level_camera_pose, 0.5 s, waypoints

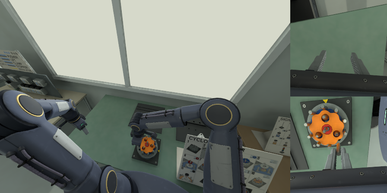R -36 617 274, -1 100 0, -25 0 -97, 11. L -404 581 337, 0 100 0, -87 0 49, 60. Base. Camera 763, 0 65 76, 100 0 0
R491654319499600500475500403011 L399645334500600500413500549060 B500500500

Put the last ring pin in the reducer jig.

R491659318499600500475500403000
